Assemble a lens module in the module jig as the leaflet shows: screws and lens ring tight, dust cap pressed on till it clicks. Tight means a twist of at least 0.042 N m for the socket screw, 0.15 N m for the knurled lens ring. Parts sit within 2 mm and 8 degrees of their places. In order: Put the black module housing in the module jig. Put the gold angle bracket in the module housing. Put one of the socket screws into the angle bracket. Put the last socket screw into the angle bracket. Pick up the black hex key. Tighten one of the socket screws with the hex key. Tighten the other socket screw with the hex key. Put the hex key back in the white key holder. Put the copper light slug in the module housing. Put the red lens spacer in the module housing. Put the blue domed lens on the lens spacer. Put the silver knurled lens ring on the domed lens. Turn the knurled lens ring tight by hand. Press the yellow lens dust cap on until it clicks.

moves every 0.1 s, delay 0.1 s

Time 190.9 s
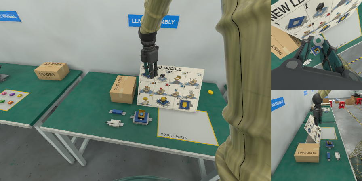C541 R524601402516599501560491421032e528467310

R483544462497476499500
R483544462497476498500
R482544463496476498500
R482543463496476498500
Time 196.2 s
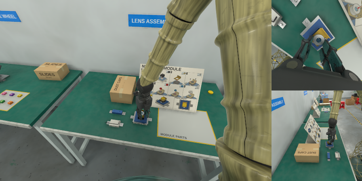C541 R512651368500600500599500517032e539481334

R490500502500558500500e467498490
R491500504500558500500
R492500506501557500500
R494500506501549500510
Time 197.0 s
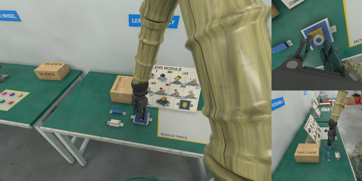C541 R508651369500600500579499439037e528481331

R509500497500442500500e539501511
R509500500500442500500
R509500502500442500500
R508499503500450500463
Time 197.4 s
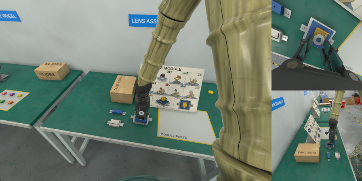C541 R511651368500600500599500512037e541482334

R501500500500491500500
R494500497500535500500
R490500497500556499500
R489500499500559499500e461496490
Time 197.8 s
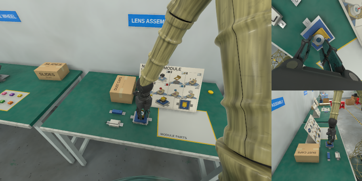C541 R512651368500600500596500528032e544482335

R491500502500558500500
R492500504500558501500
R492500506500558500500
R494501506500550499510
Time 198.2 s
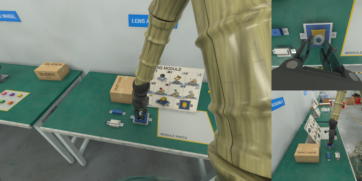C541 R507651369500600500575500434032e525481330

R499500501500509500505
R504500496501465500500
R509500494501445500500
R509500494500441500500e537500510
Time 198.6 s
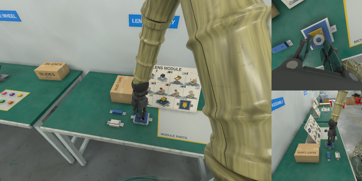C541 R508651369500600500579500439037e527481330

R508499497500442500500e541502512
R509499500500442500500e540503512
R510500502499442500500e541506512
R508500503500451500463e537507511
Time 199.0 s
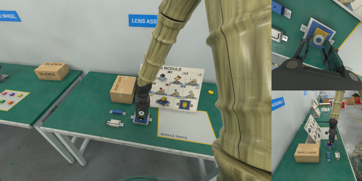C541 R512651368500600500597500523037e546483336

R501500500500490500500
R494500497500532500500
R491500497500552499500
R490500498500555499500
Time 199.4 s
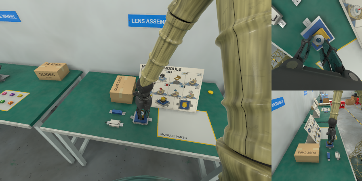C541 R512651368500600500598500520032e540482334

R491500501500555500500
R492500503500555500500
R492500505500554500500
R493500506500550500500e476502493
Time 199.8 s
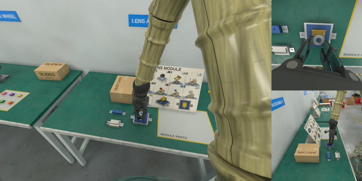C541 R508651369500600500581500441032e525481330

R496500504500531500500e487501496
hold
R500500500501501500500
hold
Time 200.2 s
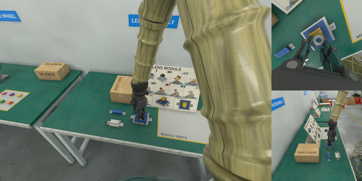C541 R506651371500600500553500415032e521481329

R500500500500500500500
R500500500500496500510
R503500497500477500505
R505500494500457500500
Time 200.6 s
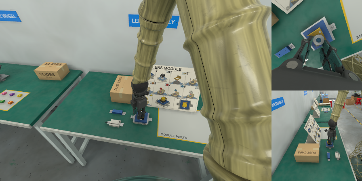C541 R507651370500600500559500419036e523481329

R507500494500447500500
R509500496500446500500
R509499498499446500500
R509499499499446500500e541504512
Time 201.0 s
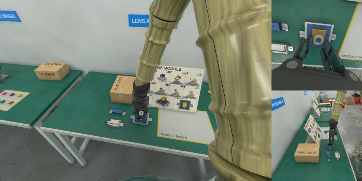C541 R510651368500600500599500484037e537481333

R509500502500446500500e543506513
R507500503500454500463e536507511
R500500500500494500500
R494500497500536500500
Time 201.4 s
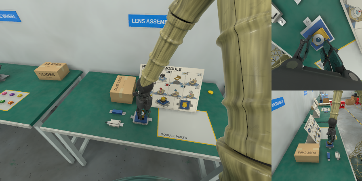C541 R513651369500600500586500551032e549483336

R490500497500555499500
R489500499500559499500
R491500502500559500500
R491500504500558500500
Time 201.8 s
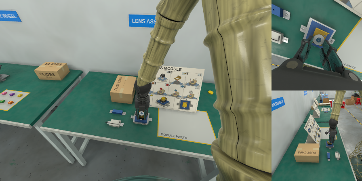C541 R509651368500600500596500473032e531481332

R492500506500558500500e470501492
R494500506501550500510e476502493
R500500501501508500505
R505500495500465500500
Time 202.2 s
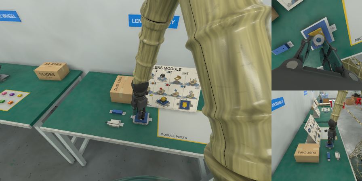C541 R507651370500600500554500416037e522481329

R508500494500445500500
R508500495500442500500
R508499497500442500500
R509499499500442500500e541503512
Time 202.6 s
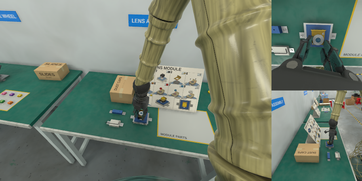C541 R510651368500600500598500479037e536481333

R510500502500442500500e545506514
R509501504500451500463e539508512
R501500501500492500500e506502502
R493499497500535500500
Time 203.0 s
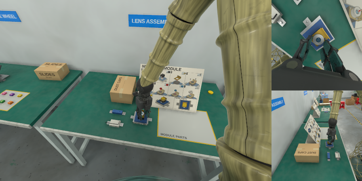C541 R513651369500600500587500549037e550483337

R489499497500555499500
R489499499500558499500
R490500502500558500500
R490500504500559501500
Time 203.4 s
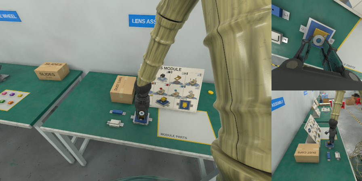C541 R510651368501600500596499473032e531481332

R492500506501558500500
R494500506501549500510e476501492
R498499501501509500505
R504499496500465501500
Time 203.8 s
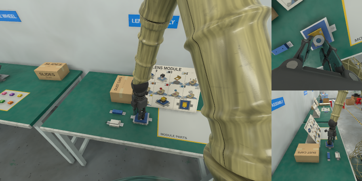C541 R507651371500600500553500415036e523481329

R508500494500445501500
R509500495500442500500
R509500496500442500500
R509500499500442500500e540503512
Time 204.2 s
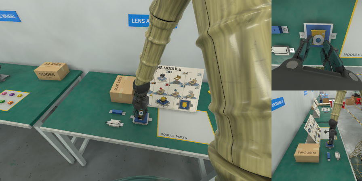C541 R510651368500600500598500479037e536481333

R510500502500442500500
R509500504500450500463
R501500500500490500500
R494499497500533500500
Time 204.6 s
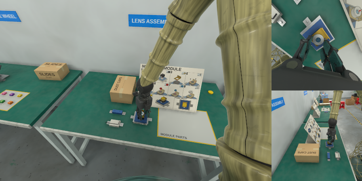C541 R513651369500600500586500551034e549483337

R490499497500552499500
R490500499500555499500e462496490
R491500501500555500500e467498491
R491500503500554500500e470499491
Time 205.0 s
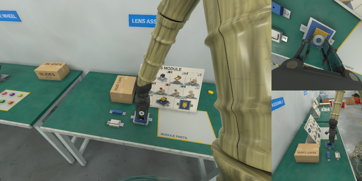C541 R510651368500600500598500478032e533481332

R492500505500554500500
R493500506501550500500
R496499504501531500500
hold
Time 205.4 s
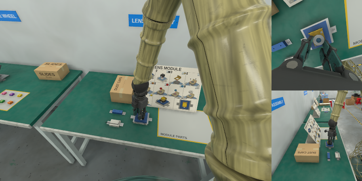C541 R507651370500600500556500417032e522482329

hold
R500500500500500500500
hold
R500500500500496500510
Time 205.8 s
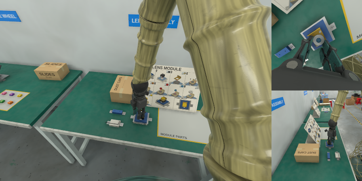C541 R506651371500600500553500415032e521482329

R503499497500477500505
R505499494500456500500
R507500494500447501500
R508500496500446501500e535501511
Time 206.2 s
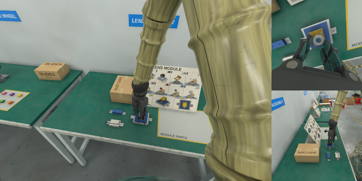C541 R508651369500600500584500446037e530481331

R509500498500446500500e536502511
R509500499500446500500e536503511
R509500501500447500500e539506511
R507499503500454500463
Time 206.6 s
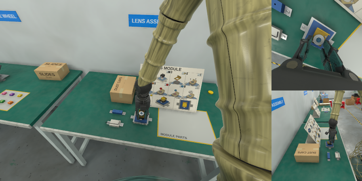C541 R512651368500600500597500526037e547483336

R501500501500493500500
R494500498500536500500
R490500498500556499500
R489500499500559499500
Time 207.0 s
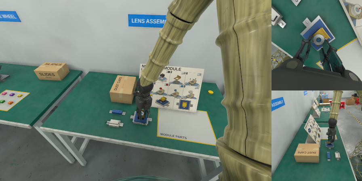C541 R512651368500600500598500518032e540482334

R490500502500559500500e463498490
R491500504500558500500e468500492
R492500506500558500500e468501492
R494501506501550500510e473502492
